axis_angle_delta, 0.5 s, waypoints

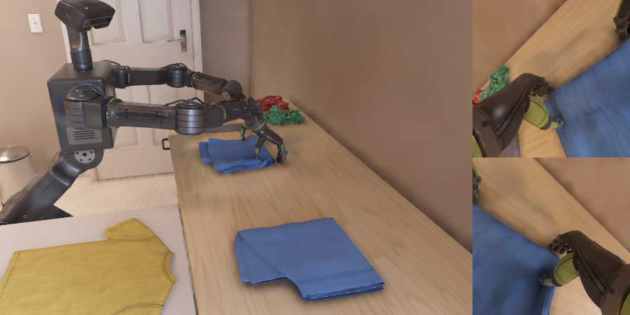R 636 -96 799, -11 0 -99, 99 1 -11, 64, tips 15 7 125, 21 86 126, 4 87 125, -13 87 121, -28 89 109. L 624 111 801, -11 0 -99, -99 -3 11, 65, tips 15 -7 124, 21 -86 126, 4 -87 125, -12 -87 122, -27 -88 109. Base. Camera 280 -1423 1423, 16 90 -41, 98 -18 -2

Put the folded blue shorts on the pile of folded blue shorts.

right position: -0.1 0.0 -0.5; rotation: -0.10 0.98 0.15 0.7; gripper: 6.5; thumb: 0.0 -0.1 0.0; index: 0.0 0.0 -0.1; middle: -0.1 0.1 0.0; ring: 0.0 0.0 0.0; little: 0.0 0.0 0.0
left position: -0.1 0.0 -0.7; gripper: 6.5; thumb: 0.0 0.0 0.0; index: 0.0 0.0 0.0; middle: 0.0 0.0 0.0; ring: 0.0 0.0 0.0; little: 0.0 0.0 0.0
base: 0.0 0.0 0.0
